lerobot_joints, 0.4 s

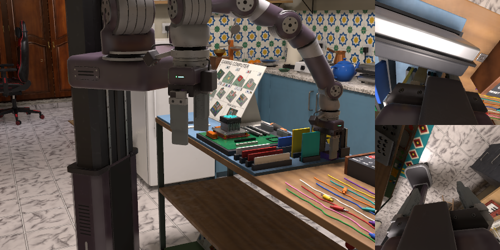R joints 40 -1 53 101 0 27 -40, 291 -378 296, 0 0 -100, 0 -100 0, 94. L joints 33 82 21 46 0 31 19, 461 447 31, 1 0 -100, 78 -62 0, 45. Torso joints 914. Base. Camera 608 -1157 512, -37 90 -24, 92 38 -1
{"right_j1.pos": 39.5, "right_j2.pos": -0.6, "right_j3.pos": 52.9, "right_j4.pos": 101.0, "right_j5.pos": 0.1, "right_j6.pos": 26.8, "right_j7.pos": -39.6, "right_grip.pos": 100, "left_j1.pos": 32.9, "left_j2.pos": 82.4, "left_j3.pos": 20.8, "left_j4.pos": 45.5, "left_j5.pos": 0.3, "left_j6.pos": 31.0, "left_j7.pos": 18.5, "left_grip.pos": 48, "t1.pos": 914.1, "forward.pos": 0.0, "left.pos": 0.0, "turn_left.pos": 0.0}

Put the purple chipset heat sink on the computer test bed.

{"right_j1.pos": 39.5, "right_j2.pos": -0.6, "right_j3.pos": 52.9, "right_j4.pos": 101.0, "right_j5.pos": 0.1, "right_j6.pos": 26.8, "right_j7.pos": -39.6, "right_grip.pos": 100, "left_j1.pos": 32.9, "left_j2.pos": 81.5, "left_j3.pos": 21.0, "left_j4.pos": 46.2, "left_j5.pos": 0.2, "left_j6.pos": 31.0, "left_j7.pos": 18.6, "left_grip.pos": 40, "t1.pos": 914.2, "forward.pos": 0.0, "left.pos": 0.0, "turn_left.pos": 0.0}
